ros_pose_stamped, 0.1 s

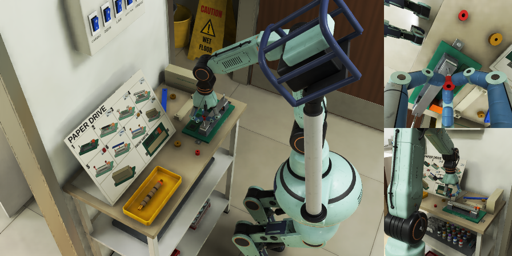R 355 4 92, 0 0 -100, 99 -14 0, 13, tips 0 -13 131, 13 7 131, -13 7 131. Base. Camera -7 1120 1272, 24 -65 -72, -94 -34 0
pose: {position: {x: 0.3552, y: 0.0037, z: 0.0922}, orientation: {x: 0.756, y: 0.655, z: -0.003, w: 0.000}}
gripper: {position: 0.0127}
thumb: {thumb_x: 0.0000, thumb_y: -0.0135, thumb_z: 0.1309}
index: {index_x: 0.0128, index_y: 0.0073, index_z: 0.1312}
middle: {middle_x: -0.0129, middle_y: 0.0072, middle_z: 0.1313}
base: {forward: 0.0000, left: 0.0000, turn_left: 0.000}

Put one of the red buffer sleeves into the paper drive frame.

pose: {position: {x: 0.3553, y: 0.0036, z: 0.0808}, orientation: {x: 0.756, y: 0.655, z: -0.003, w: 0.001}}
gripper: {position: 0.0000}
thumb: {thumb_x: 0.0000, thumb_y: -0.0109, thumb_z: 0.1293}
index: {index_x: 0.0074, index_y: 0.0038, index_z: 0.1277}
middle: {middle_x: -0.0065, middle_y: 0.0046, middle_z: 0.1273}
